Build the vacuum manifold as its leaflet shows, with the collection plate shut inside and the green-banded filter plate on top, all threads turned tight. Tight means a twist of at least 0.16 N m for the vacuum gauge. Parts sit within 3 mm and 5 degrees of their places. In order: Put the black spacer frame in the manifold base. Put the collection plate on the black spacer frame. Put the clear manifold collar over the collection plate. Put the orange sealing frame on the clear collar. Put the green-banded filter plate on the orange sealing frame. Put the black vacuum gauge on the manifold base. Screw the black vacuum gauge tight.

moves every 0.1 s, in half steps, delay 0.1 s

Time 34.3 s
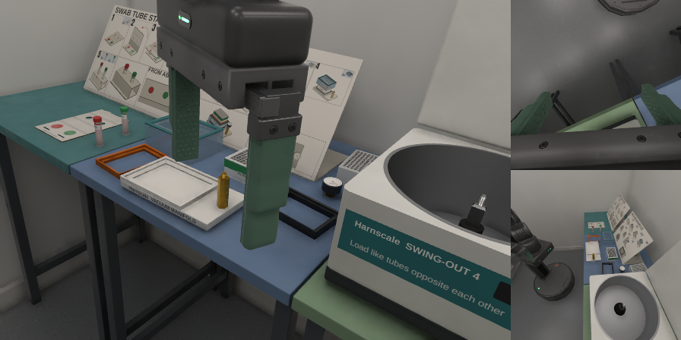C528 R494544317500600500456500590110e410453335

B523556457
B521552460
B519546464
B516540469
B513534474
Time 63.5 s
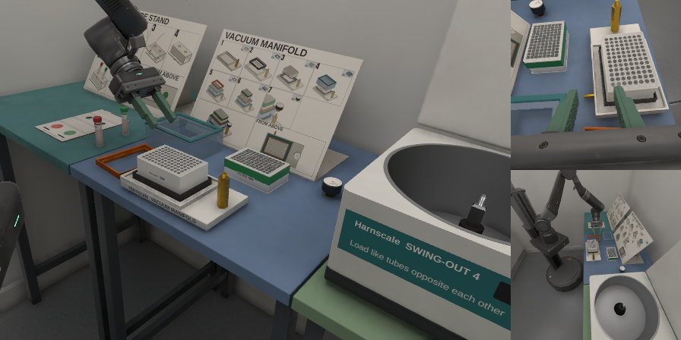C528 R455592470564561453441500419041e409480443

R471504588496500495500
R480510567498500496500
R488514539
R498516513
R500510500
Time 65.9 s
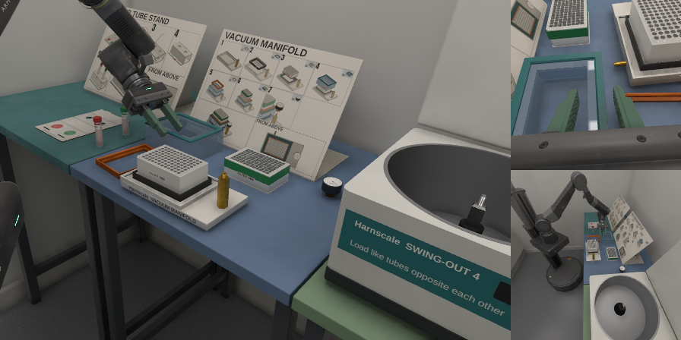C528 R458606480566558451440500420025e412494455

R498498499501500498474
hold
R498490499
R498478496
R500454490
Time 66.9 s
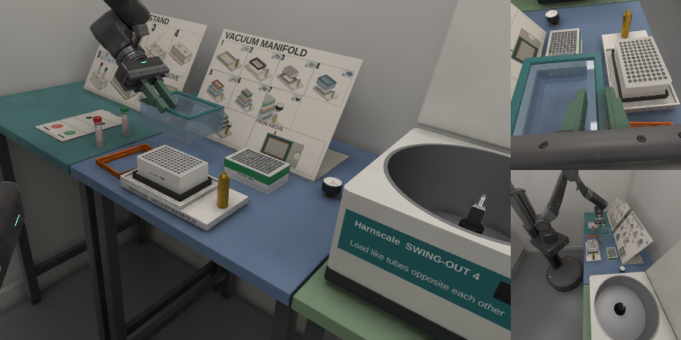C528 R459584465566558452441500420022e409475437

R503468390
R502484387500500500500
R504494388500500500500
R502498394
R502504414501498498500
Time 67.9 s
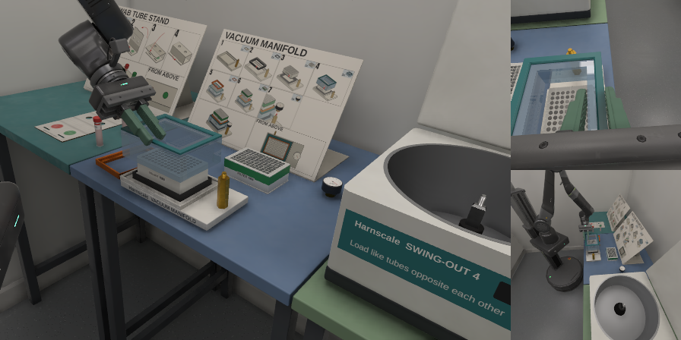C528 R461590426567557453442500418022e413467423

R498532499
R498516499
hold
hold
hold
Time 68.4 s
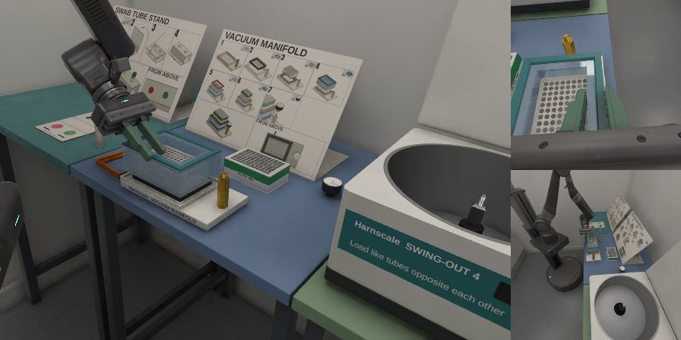C528 R460595426567557453443500418022e415470428

R498498499
R498502499
R498504499
R498506499
R500506497
R500506497
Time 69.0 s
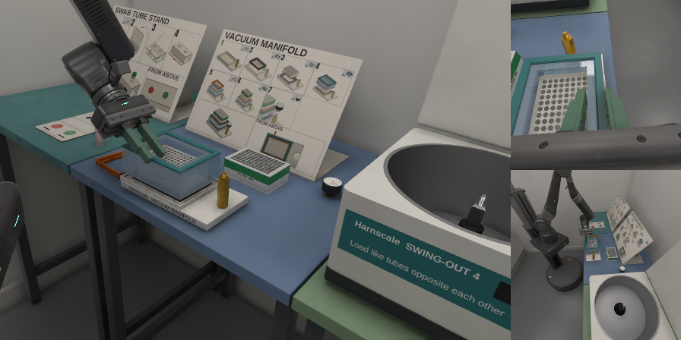C528 R460597426567557453442500418022e416472429

R498506499
R498506499
R498506499
R500506497
R500504497
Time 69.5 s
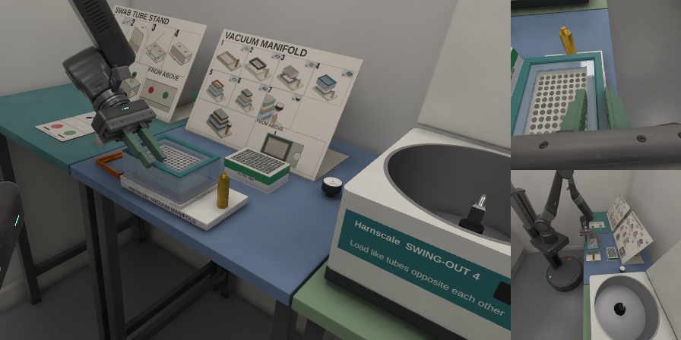C528 R460599426567557453442500418022e417474431

hold
hold
hold
R500500497500500500511
hold
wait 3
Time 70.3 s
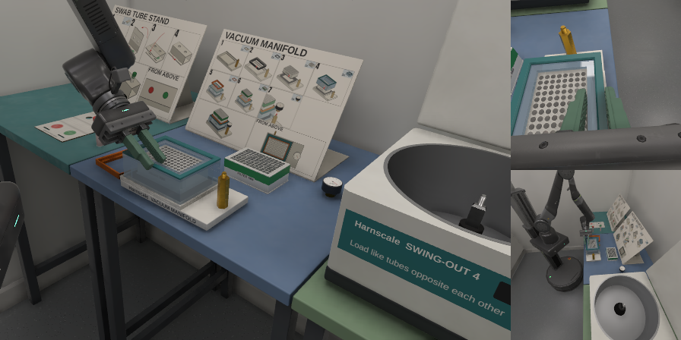C528 R460600426567557453442500418033e417474432

hold
R498494499
R498482499
R498470503502492501500
R492460511502482504500
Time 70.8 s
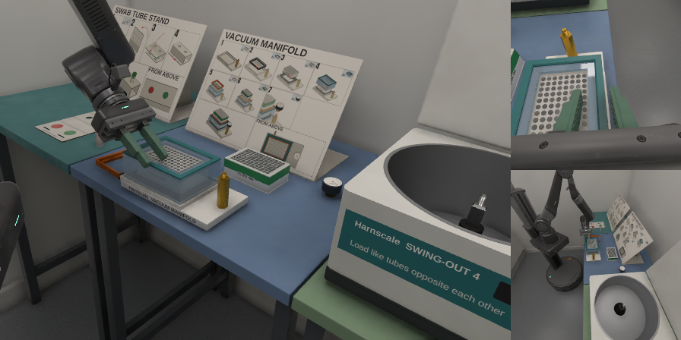C528 R460595427569558456446500416033e415471429

R484462525504470508500
R477478538503458512500
R472492544502450517512
R473500547501446518500
R471504548502442517527
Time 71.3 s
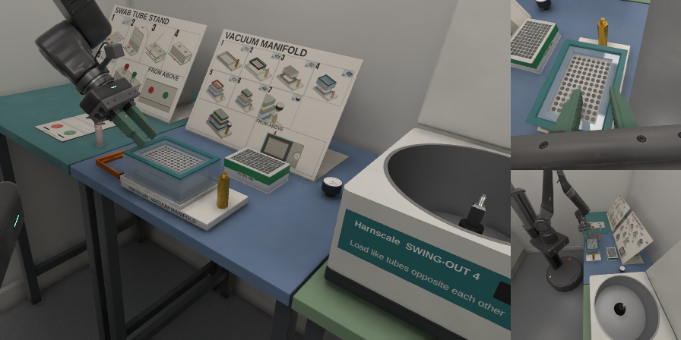C528 R454591437572567485482497402040e405462417

R469504549502440517500
R465502546502440514516
R465502546502440511500
R464500548500440510516
R464500545501440508500
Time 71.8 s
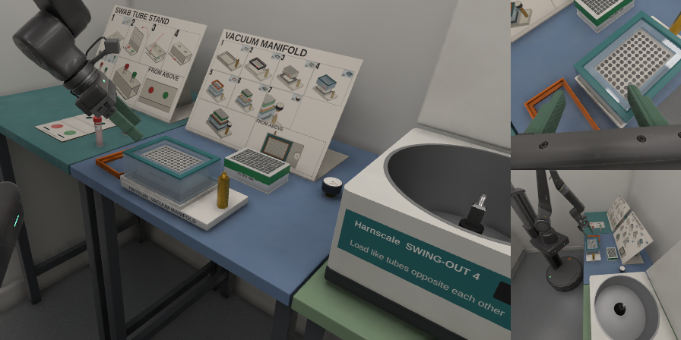C528 R444592453558576528545499410092e400458409

R463504542500444507511
R463512540498450506500
R470524533498460506500
R479542522494472508500
R489552512491484506500
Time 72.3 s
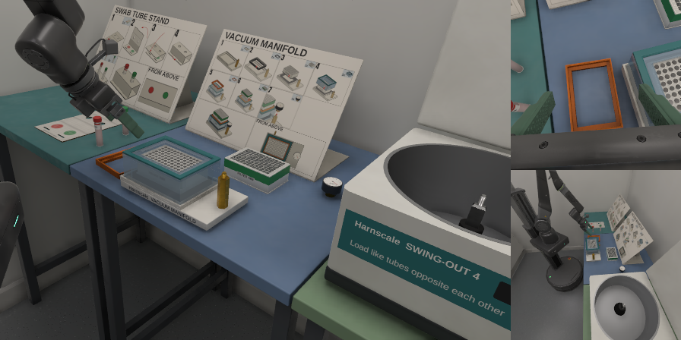C528 R436598461540580544574501433103e401460413

R496554505493496502500
R500542500497500500500
R500526497
R500512497503500500500
hold
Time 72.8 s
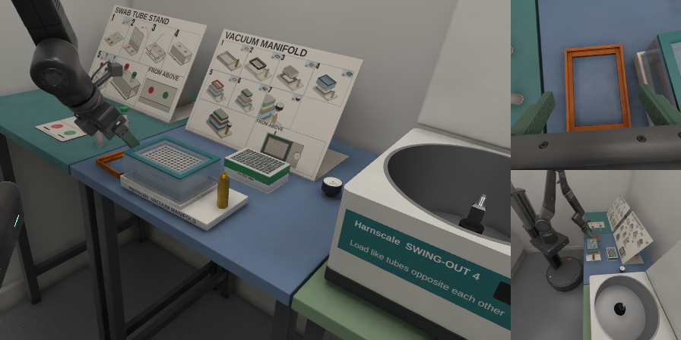C528 R435608462537582543576500435103e401467427

hold
hold
R502502501
R506508505
R512518511
R517528518
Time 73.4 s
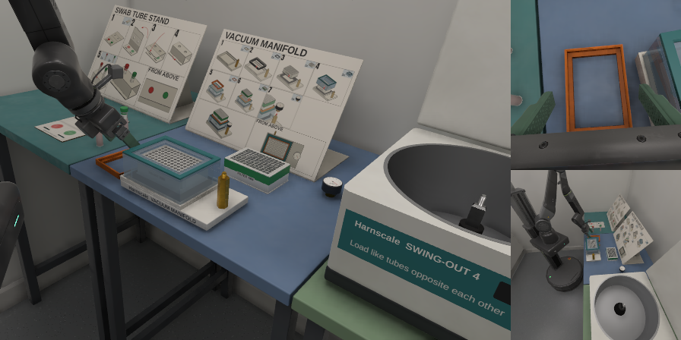C528 R437610463537582543576500435103e402469431

R518534519
R514532515
R506522505
R503510500
hold
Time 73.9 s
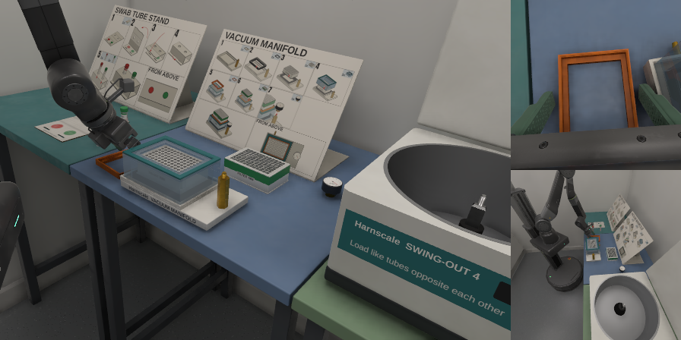C528 R440617467537582543576500435103e405476440

hold
hold
R498500499500500500481
hold
hold
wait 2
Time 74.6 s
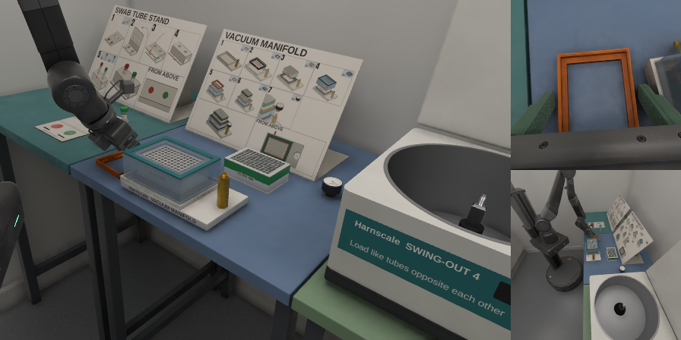C528 R440618467537582543576500435093e405476440

hold
R502494497498500499500
R501484496496502499500
R500466497
R498446499502500501500
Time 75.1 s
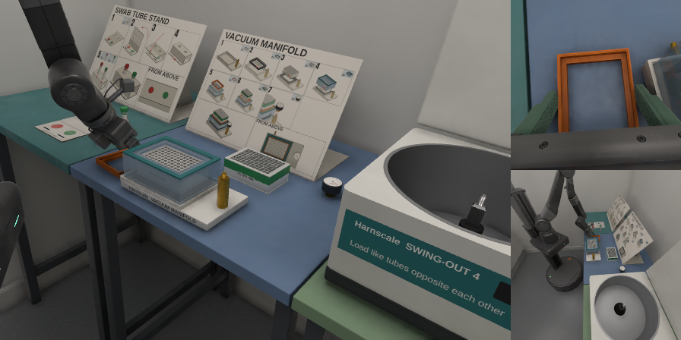C528 R440615467538583541575498434093e405472434

R500428500504500501500
R502418497508500499500
R509418492510508497500
R517424480509522494500
R527440470505534496500
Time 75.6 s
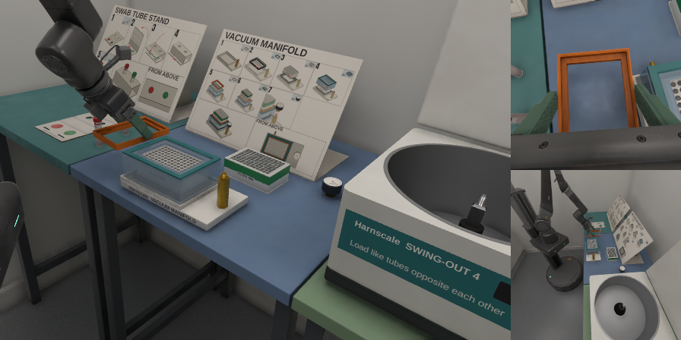C528 R442593465544579543569501428093e403458409

R533466460500544500500
R537484458496552505500
R538490459495556506500
R538492459496556505500
R538492459498556503500
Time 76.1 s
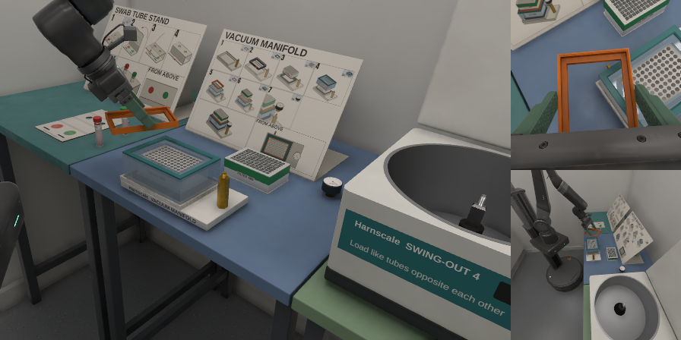C528 R451588455556581520532501405093e403456403

R538492459498558503500
R538492459499558502500
R535494459500558500500
R534498458500556500500
R533506460500552500500
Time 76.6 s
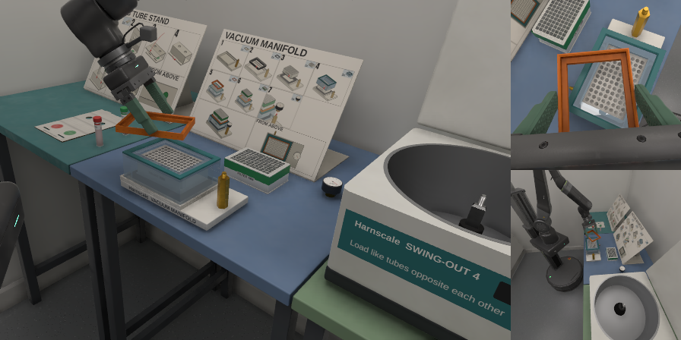C528 R462586443555582484472500404093e409458406

R530514460500548500500
R524524468500540500500
R514534478500528500500
R507534488498516499500
R502522494
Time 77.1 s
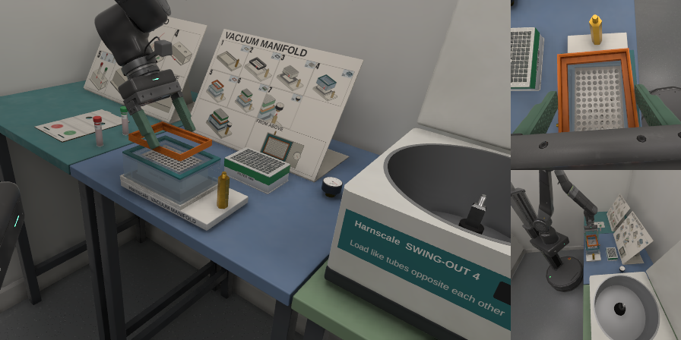C528 R468593436547582467442500418093e419464413

R500510497
hold
hold
hold
R498502499
R500504497
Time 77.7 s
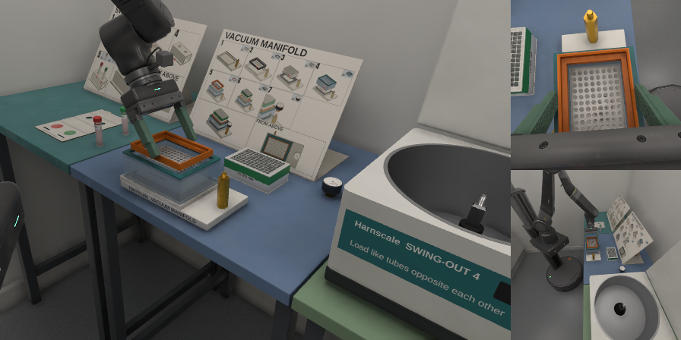C528 R468595436547582467442500418093e420465414

R500506497
R498506499
R498506499
R498506499
R500504497
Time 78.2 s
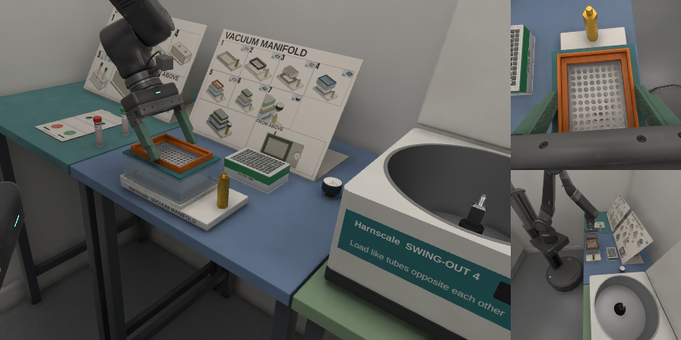C528 R468597436547582466442500418093e421466415

hold
hold
hold
hold
R498502499500500500512
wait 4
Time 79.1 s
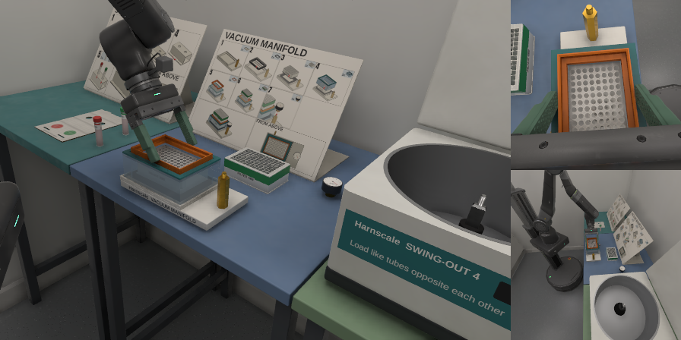C528 R468598436547582467442500418105e421466416

hold
R501494498
R501484498
R508470506498500499500
R524456518496500495500
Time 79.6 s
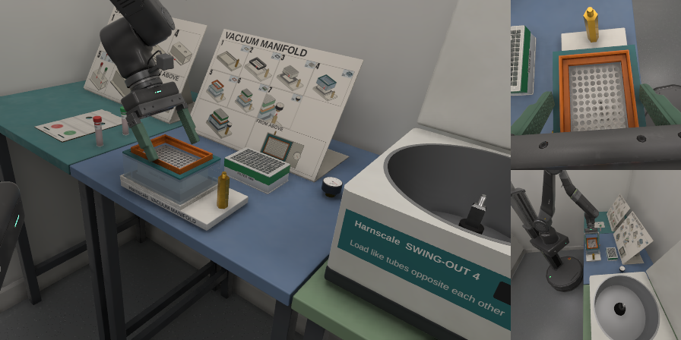C528 R469594436547581466442500418105e420465414

R545458536493502490500
R568474553489502484500
R583490567486502479497
R587498570485502476500
R586510569486500479500
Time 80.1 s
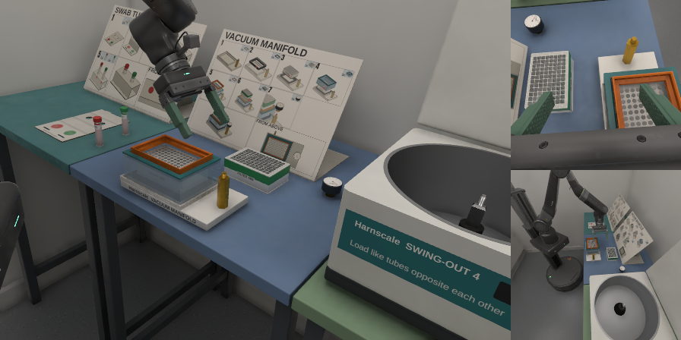C528 R488588452558569457441500419105e426474425

R579526564487500480500
R565540551490500483500
R539546532494500488500
R518538513496500495500
R505524504
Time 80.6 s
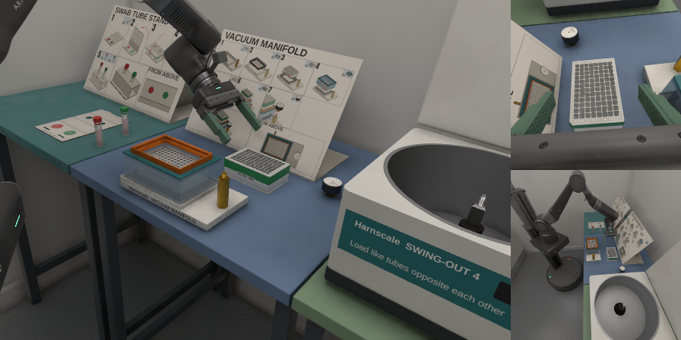C528 R502599464565558451440499420102e435491440

R500512497
R500504497501500498500
hold
hold
hold
R506502492
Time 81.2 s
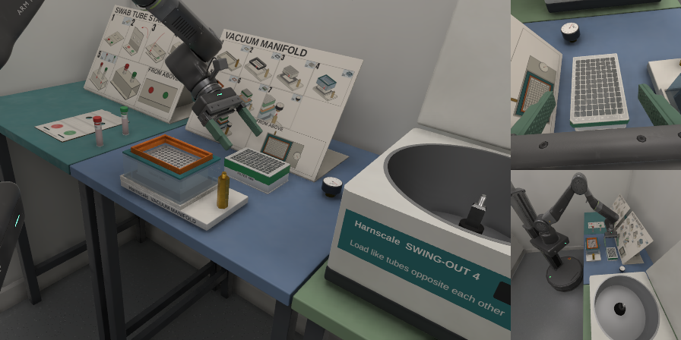C528 R503600464566557451440500420102e436492441

R514508485
R529522474
R541536465
R536542469
R524540478
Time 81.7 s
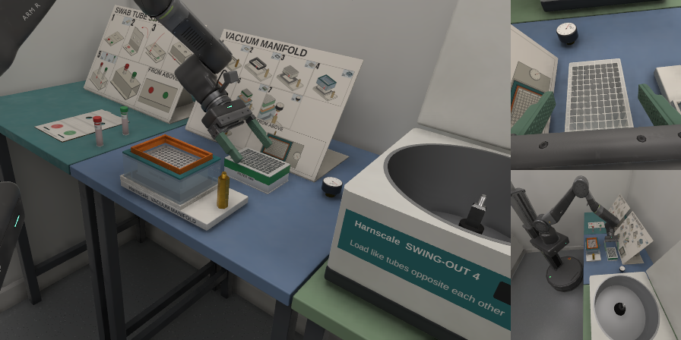C528 R511609457566557451440500420102e442497440

R510528490
R502514494
hold
hold
hold
R498498499500500500471
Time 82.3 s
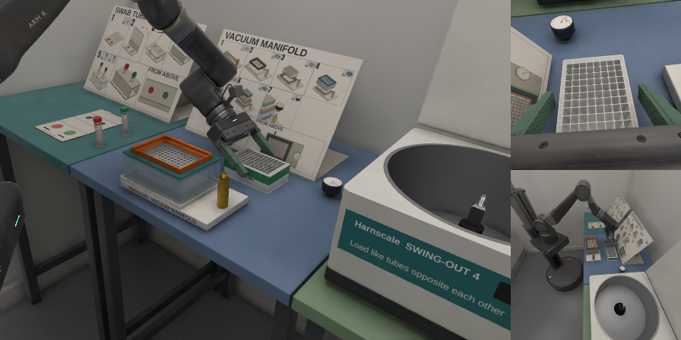C528 R512612456566557451440500420102e445500441

hold
hold
hold
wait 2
R500492497
R500482497
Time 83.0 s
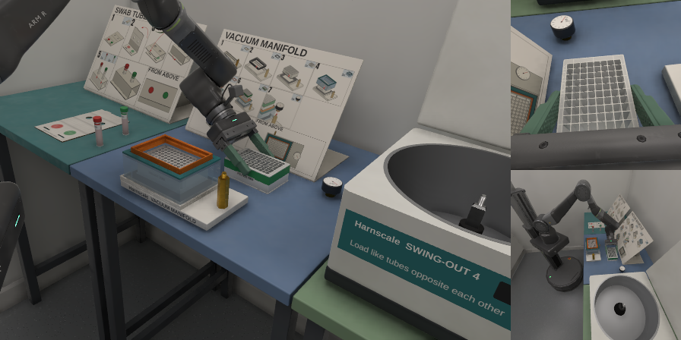C528 R512612456566557451440500420082e444500441

R494460495
R483432492
R463412482
R436406469500498500500
R414416458
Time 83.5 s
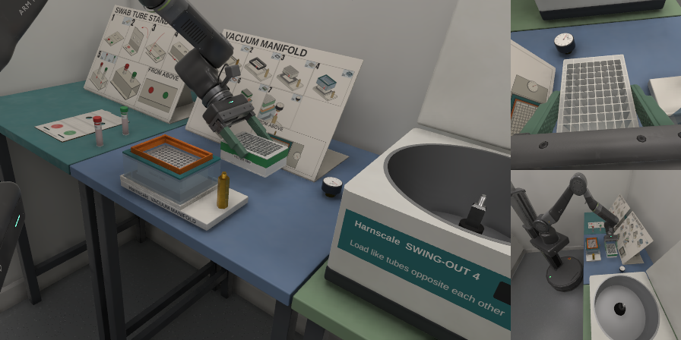C528 R504594453566558452441500419082e435484433

R399432452
R392456447
R388480446500498500500
R397498451
R416508459
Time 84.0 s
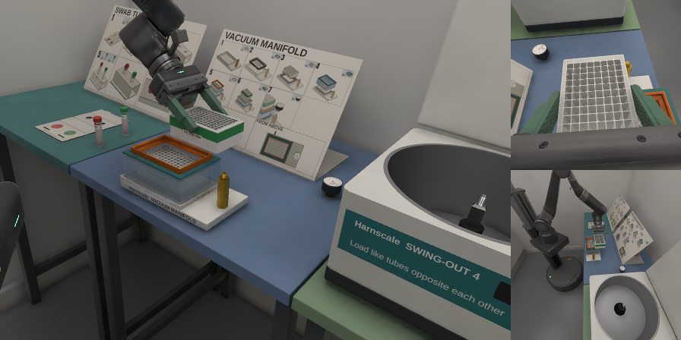C528 R475583439567557453443501418082e417468423

R442514471
R472518484
R492514494
hold
R498500499
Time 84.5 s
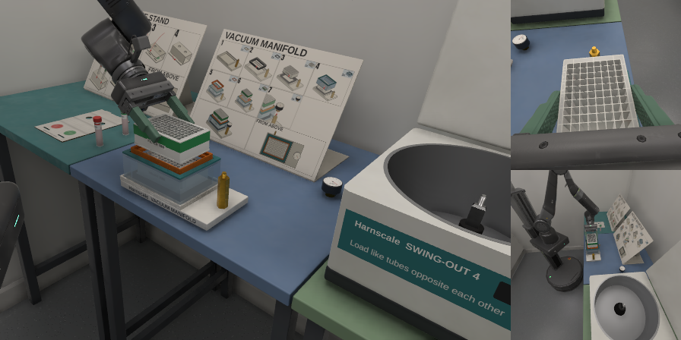C528 R468587436567557453442500418082e415468424

hold
hold
R500500497
R500504497
R500506497
R500506497
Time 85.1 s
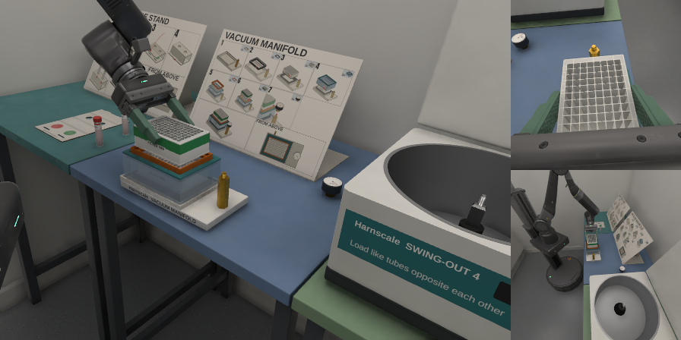C528 R468588436567558453442500418082e415469425

R500506497
R500506497
R498506499
R498506499
R500504497
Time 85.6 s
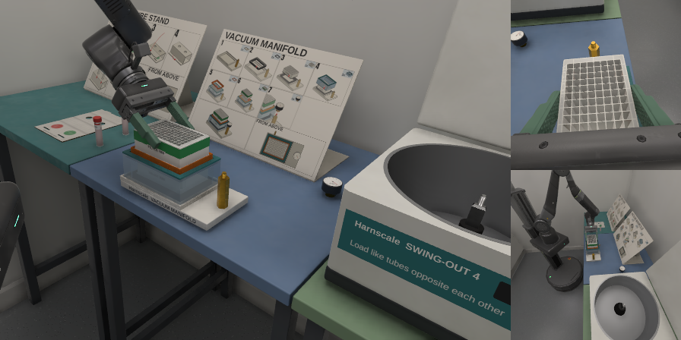C528 R468590436567557453442500418082e416470427

hold
hold
hold
R498500499500500500511
hold
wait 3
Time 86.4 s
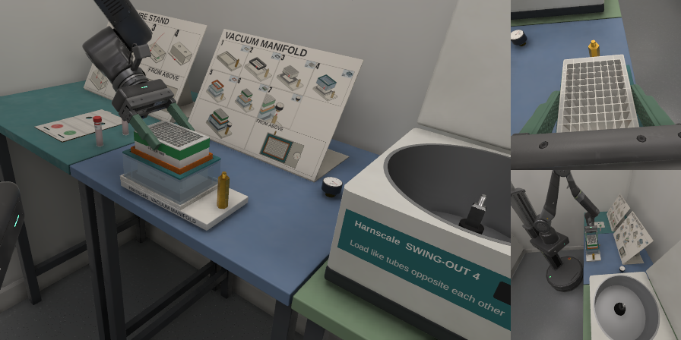C528 R468591436567557453442500418093e416470427

R500498497
R500494497
R500484497
R500466497
R501444496500498500500
R508438499502490501500
